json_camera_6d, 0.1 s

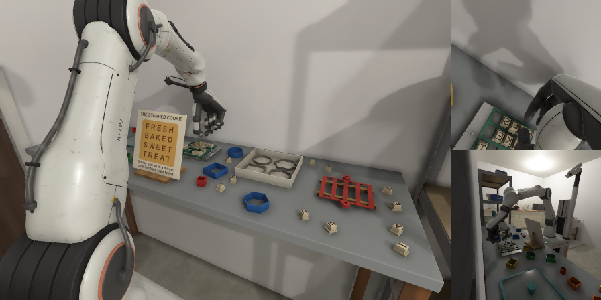R -87 -55 926, -7 98 16, 53 -10 84, 7, tips 25 47 155, 25 87 157, 9 62 101, -14 58 87, -31 57 79. Base. Camera 1189, -2 -92 -39
{"arm": {"position": [-0.087, -0.055, 0.926], "rotation": [-0.847, -0.145, 0.511, 0.526, -0.099, 0.845], "gripper": 0.007, "thumb": [0.025, 0.047, 0.155], "index": [0.025, 0.087, 0.157], "middle": [0.009, 0.062, 0.101], "ring": [-0.014, 0.058, 0.087], "little": [-0.031, 0.057, 0.079]}, "base": [0.000, 0.000, 0.000]}

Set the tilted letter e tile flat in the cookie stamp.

{"arm": {"position": [-0.090, -0.055, 0.927], "rotation": [-0.841, -0.197, 0.504, 0.522, -0.050, 0.852], "gripper": 0.007, "thumb": [0.025, 0.046, 0.155], "index": [0.025, 0.086, 0.157], "middle": [0.009, 0.062, 0.104], "ring": [-0.014, 0.059, 0.090], "little": [-0.030, 0.057, 0.081]}, "base": [0.000, 0.000, 0.000]}
